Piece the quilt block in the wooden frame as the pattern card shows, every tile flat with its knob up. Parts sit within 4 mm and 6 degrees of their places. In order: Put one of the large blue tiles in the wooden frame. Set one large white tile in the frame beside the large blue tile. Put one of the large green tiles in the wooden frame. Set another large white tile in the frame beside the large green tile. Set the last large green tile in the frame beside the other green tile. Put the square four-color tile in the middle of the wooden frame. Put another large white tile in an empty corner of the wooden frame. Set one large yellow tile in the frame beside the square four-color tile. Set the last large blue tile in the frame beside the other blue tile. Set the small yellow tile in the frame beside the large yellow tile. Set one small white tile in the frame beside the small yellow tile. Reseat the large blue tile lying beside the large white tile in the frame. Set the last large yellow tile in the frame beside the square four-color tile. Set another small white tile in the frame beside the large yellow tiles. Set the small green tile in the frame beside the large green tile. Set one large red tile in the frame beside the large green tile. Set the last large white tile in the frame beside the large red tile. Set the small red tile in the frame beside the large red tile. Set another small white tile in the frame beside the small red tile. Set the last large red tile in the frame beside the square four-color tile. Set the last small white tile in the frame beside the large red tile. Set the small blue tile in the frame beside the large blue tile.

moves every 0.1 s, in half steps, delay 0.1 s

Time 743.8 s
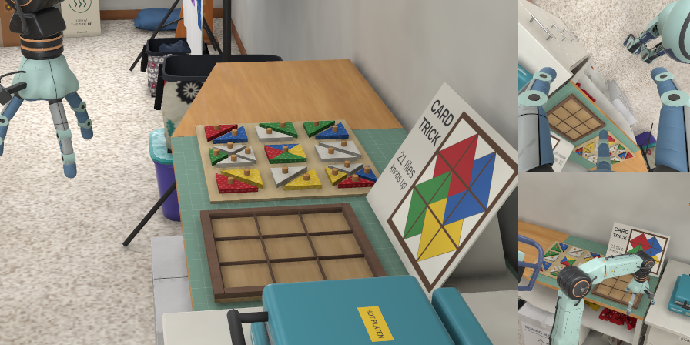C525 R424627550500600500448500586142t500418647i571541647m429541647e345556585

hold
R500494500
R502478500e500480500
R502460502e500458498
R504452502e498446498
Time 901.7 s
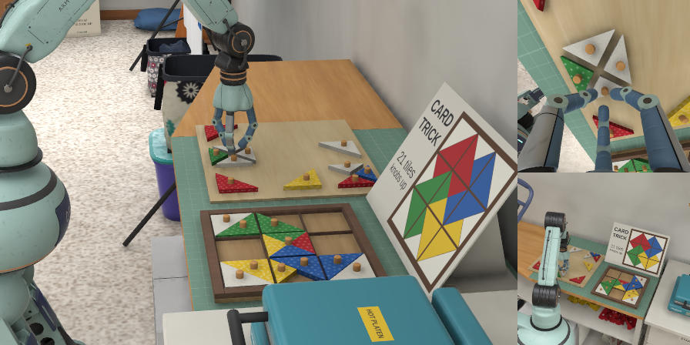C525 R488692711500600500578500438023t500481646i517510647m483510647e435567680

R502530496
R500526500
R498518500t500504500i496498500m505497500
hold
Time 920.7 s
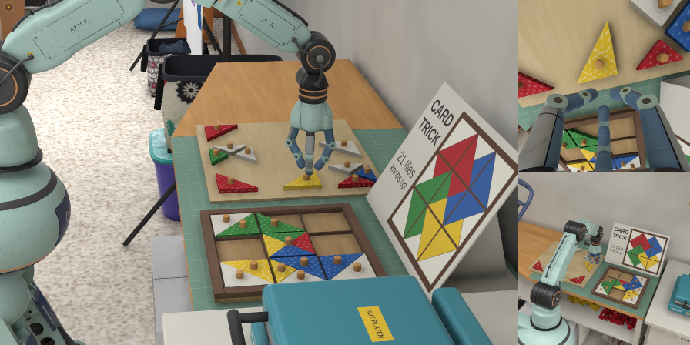C525 R530688677500600500581500442023t500481646i517510647m484510647e455584664

R496508528
R498508514
R500508504
R500508502
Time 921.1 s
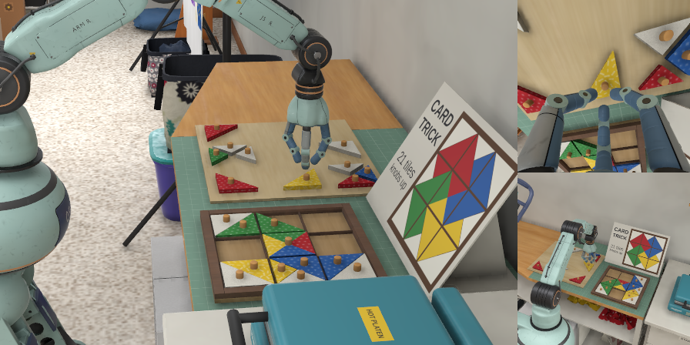C525 R529689685500600500581500442023t500481646i517510647m484510647e455585668

R500506500
hold
hold
hold
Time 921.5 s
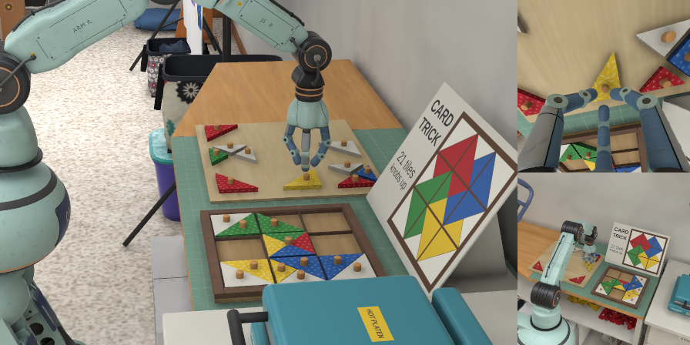C525 R529690685500600500581500442023t500481646i517510647m484510647e455586668

R502510502
R504520502
R502528502
R500528500
R500526500
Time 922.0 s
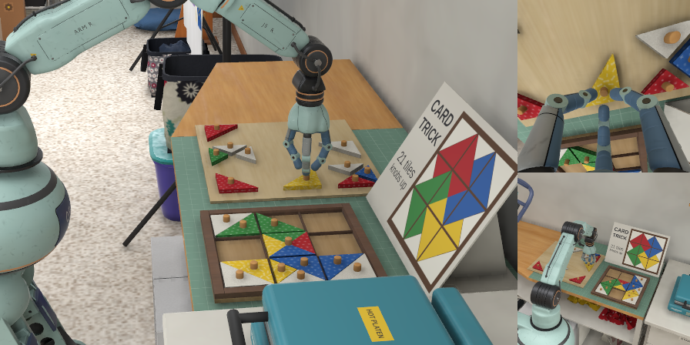C525 R529694686500600500581500442023t500481646i517510647m484510647e456588669

R502518500500500498500t500504501i495497500m505497500
hold
R498502500t500505500i495497500
Rt500506499i495497499m505497499
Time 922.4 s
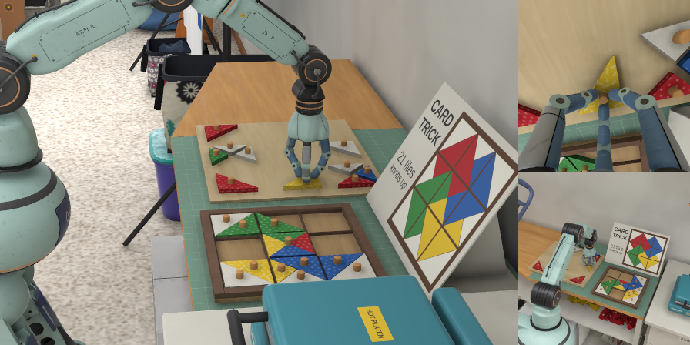C525 R529698686500600500581500442017t500483647i514508647m486508647e457590669

Rt500506499i499499499m505497499
Rt500505500m505497500
Rt500505497i492495495m507496496
Rt500509495i485491492m512492492
Rt500514491i478488486m518489486
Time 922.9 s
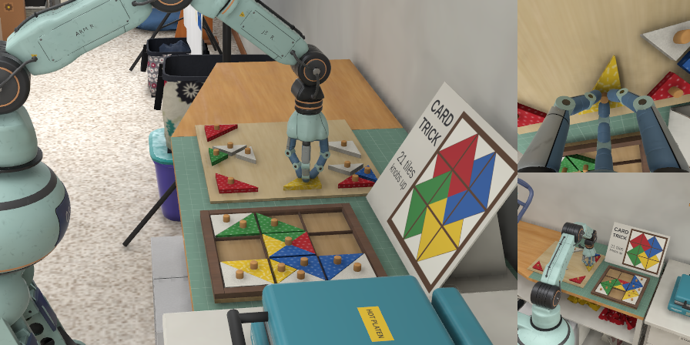C525 R529698686500600500581500442010t500488647i513507647m490507648e457590669

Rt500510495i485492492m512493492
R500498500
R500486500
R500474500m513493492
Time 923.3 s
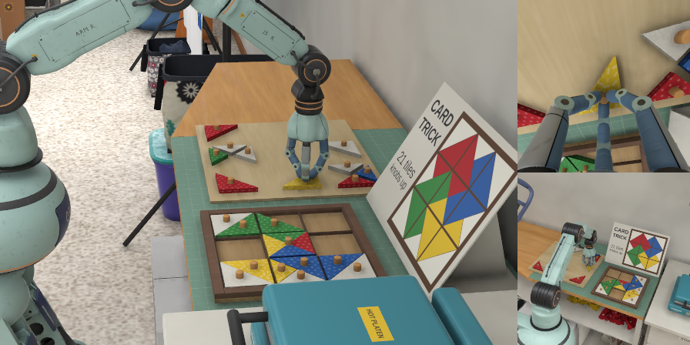C525 R529698686500600500581500442008t500488646i511507646m490506646e457590669

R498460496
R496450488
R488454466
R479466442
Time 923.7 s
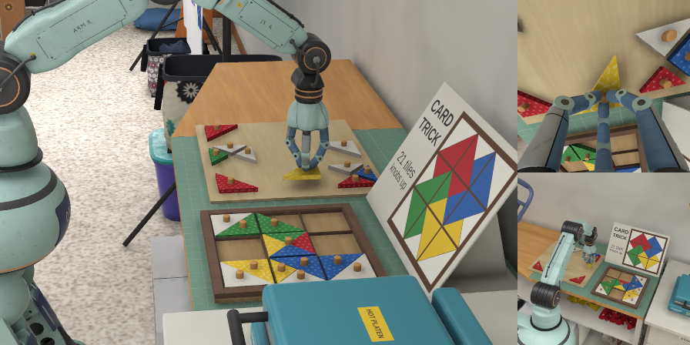C525 R529690685501600500581500442001t500491645i508505645m493504644e455585668

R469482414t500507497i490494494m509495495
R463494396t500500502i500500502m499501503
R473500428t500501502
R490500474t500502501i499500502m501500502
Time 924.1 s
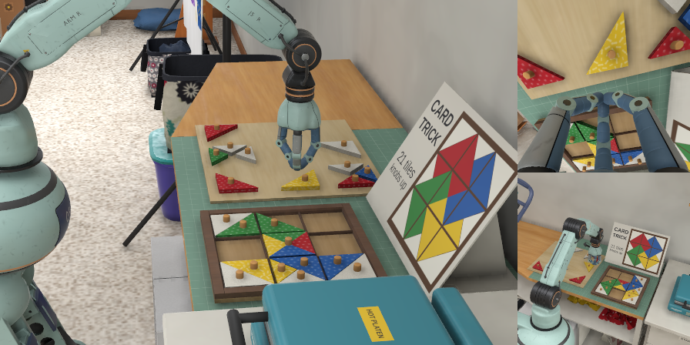C525 R522685667501600500581500442000t500492645i506503645m494503644e450575659

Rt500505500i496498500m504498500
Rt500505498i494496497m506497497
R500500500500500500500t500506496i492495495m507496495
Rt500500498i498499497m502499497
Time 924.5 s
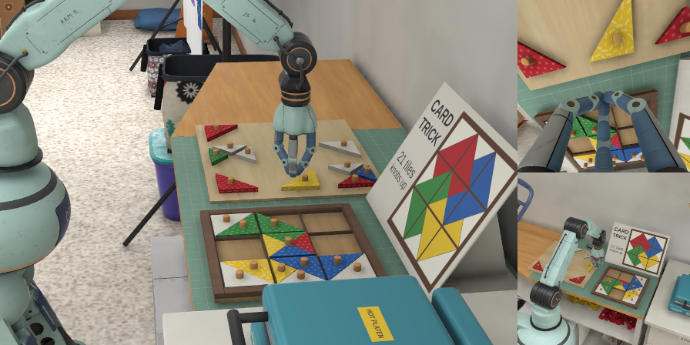C525 R521685664500600500581500442000t500493648i507504647m493504647e449574658

R500498500t500492499i506503499m494503499
R500498500t500488500i510506500m490506500
R500498502
R502502508i507504501m493504501
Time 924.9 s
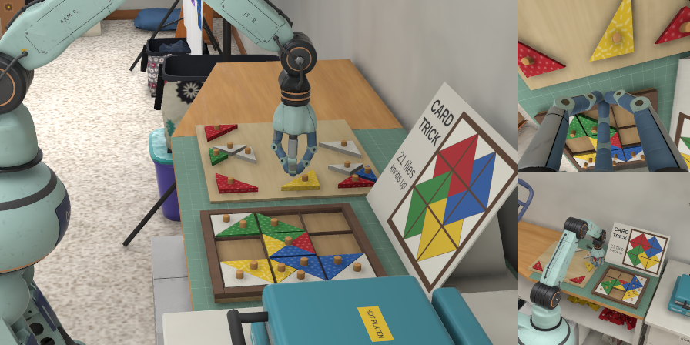C525 R521685664501600500581500442009t500486646i510506646m490506645e449574658

R508506522
R517510544
R521512560
R523512566
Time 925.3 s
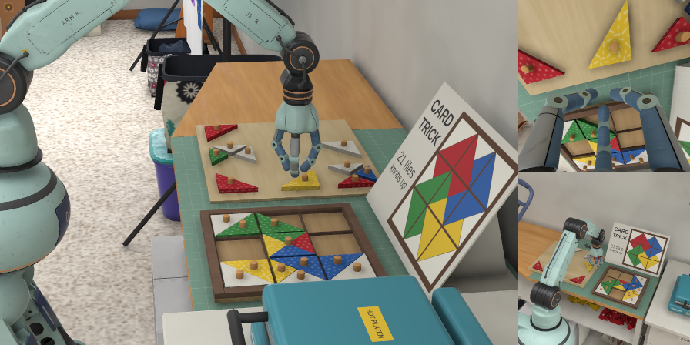C525 R523686669500600500581500442023t500480646i517510647m483510646e450577660

R521512558500500500500
R512510536
R506508518500500500500
R502508506
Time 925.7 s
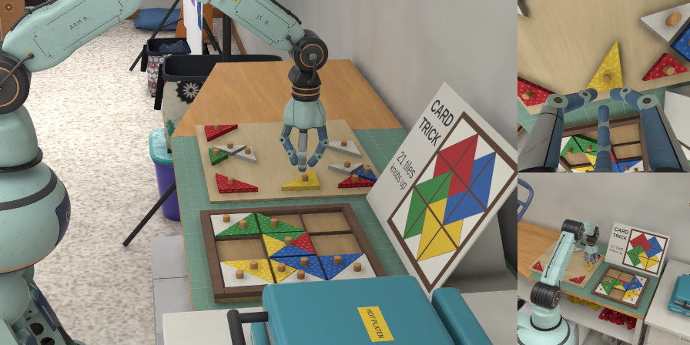C525 R527689681500600500581500442023t500480647i517510647m483510646e453582666

R500508502
R500506500
hold
hold
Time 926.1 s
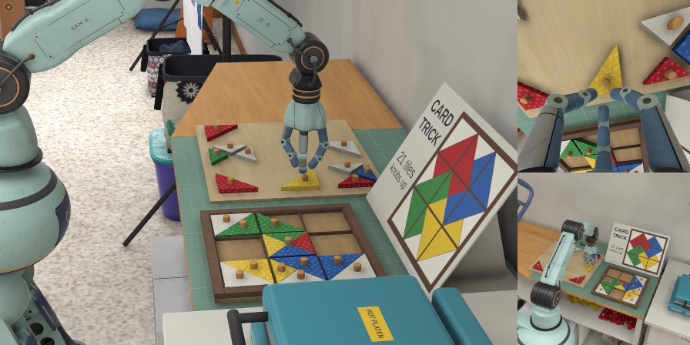C525 R527690682500600500581500442023t500480647i517510647m483510646e454584667

R502502504
R504504510
R504508512
R504514512
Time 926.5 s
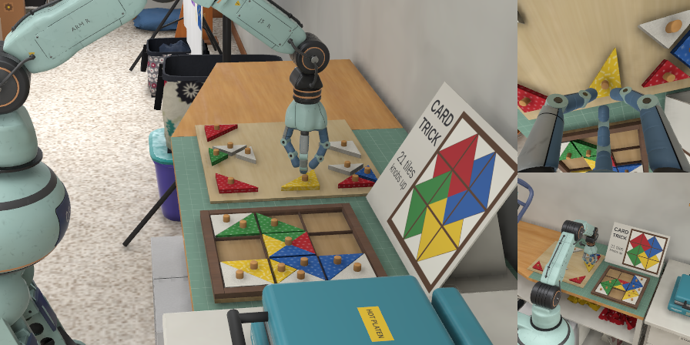C525 R528691683500600500581500442023t500480647i517510647m483510646e454584667

R502518510
R502520506
R502520502
R500520500
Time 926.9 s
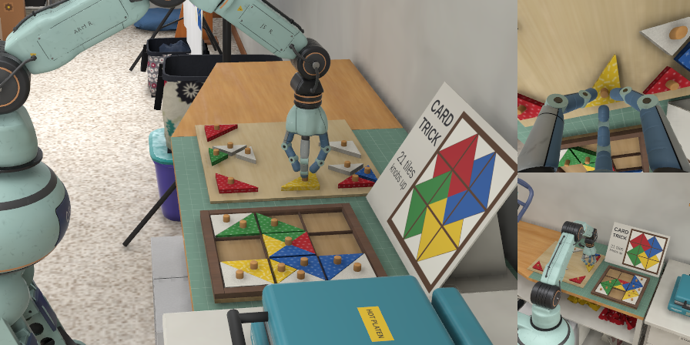C525 R528695685500600500581500442023t500480647i517510647m483510646e456587668

R500516500
R500510500t500505500i495497500m504498500
R500506498
Rt500505500m504498500
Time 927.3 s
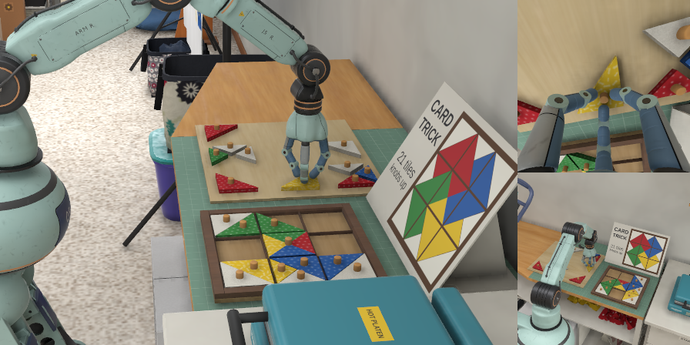C525 R528698685500600500581500442020t500482647i515509647m485509647e457589669

R500500500t500505500i495497500m504498500
Rt500505500i499500500m504498500
Rt500500499m504497500
Rt500499499m504497500
